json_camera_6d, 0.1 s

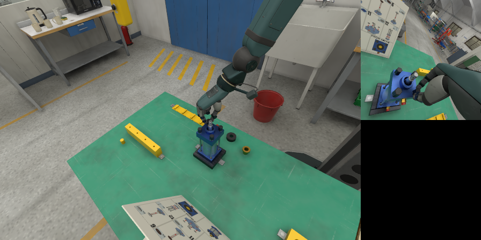R 104 -1 629, 11 68 72, -98 19 -4, 1, tips 13 35 125, 17 58 126, 6 45 69. Base. Camera 645, -11 -68 -72
{"arm": {"position": [0.104, -0.001, 0.629], "rotation": [0.163, 0.703, -0.692, -0.981, 0.192, -0.036], "gripper": 0.001, "thumb": [0.013, 0.035, 0.125], "index": [0.017, 0.058, 0.126], "middle": [0.006, 0.045, 0.069]}, "base": [0.000, 0.000, 0.000]}

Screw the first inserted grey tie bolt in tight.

{"arm": {"position": [0.104, -0.001, 0.629], "rotation": [0.162, 0.704, -0.691, -0.981, 0.192, -0.035], "gripper": 0.000, "thumb": [0.018, 0.033, 0.124], "index": [0.016, 0.060, 0.126], "middle": [0.006, 0.044, 0.068]}, "base": [0.000, 0.000, 0.000]}
